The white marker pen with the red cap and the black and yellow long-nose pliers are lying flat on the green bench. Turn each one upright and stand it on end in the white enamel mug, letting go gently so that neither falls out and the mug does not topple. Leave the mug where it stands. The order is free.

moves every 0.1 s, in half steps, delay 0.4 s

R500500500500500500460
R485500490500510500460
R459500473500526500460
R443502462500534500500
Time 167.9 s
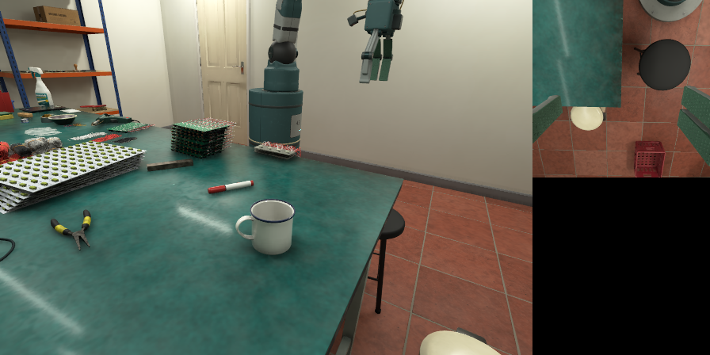C523 R581519474500600500554500584164e532353592

R440504461500536500460
R440504461499536503460
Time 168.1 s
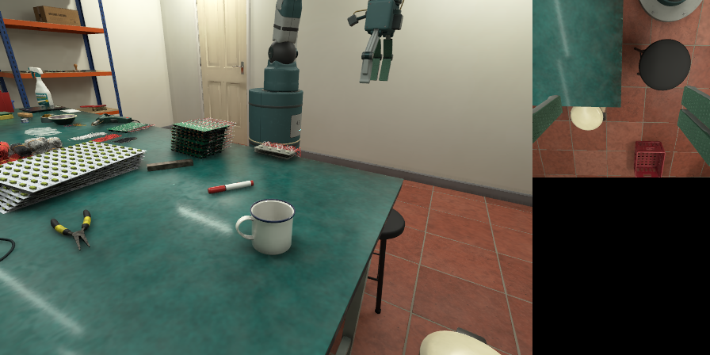C523 R579519473500600500556500583164e532353592

R439504459499536503460
R439506459499536503460
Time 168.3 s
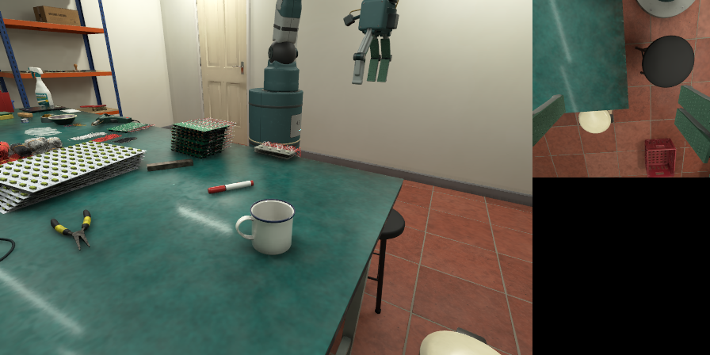C523 R573519469501600500567499574138e531354590

R436508458499536503460
R438508457498536504460
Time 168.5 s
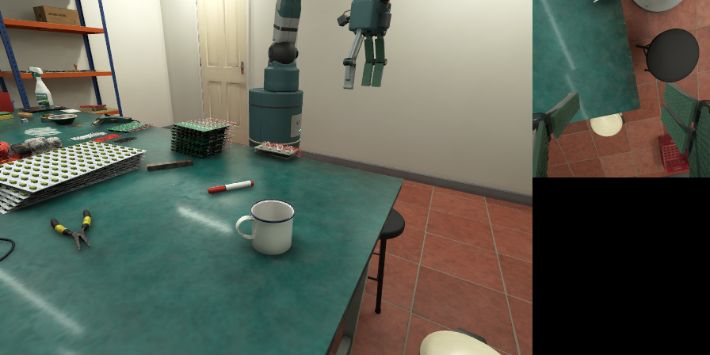C523 R566520464501600501577499564124e530354587

R438508457498536504470
R436508458499538503500
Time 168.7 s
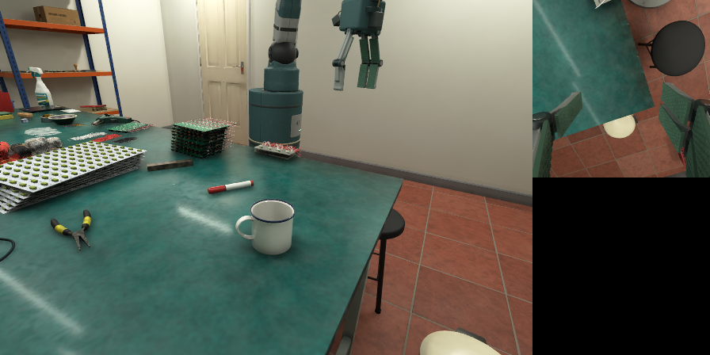C523 R560520460501600501585499553098e528355584

R435510457499538503500
R435510457498536504500
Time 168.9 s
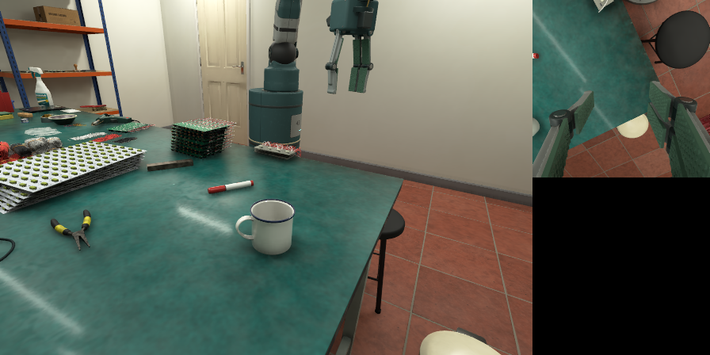C523 R553521455501600501592499540084e527356581

R435510457498536504500
R434512455499536503500
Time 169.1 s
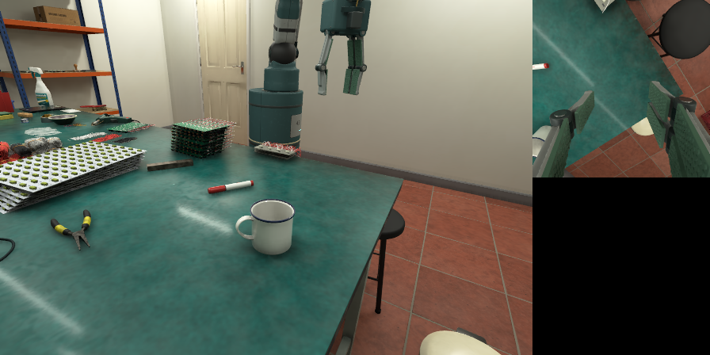C523 R545522451501600501596499526066e526357577

R434514455499536503500
R433514456498536504500
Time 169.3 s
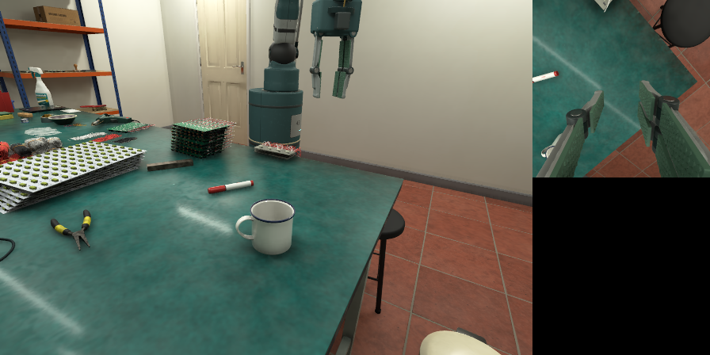C523 R538523446501600501599499512054e524358574

R433514456498536504500
R433514456498536501500
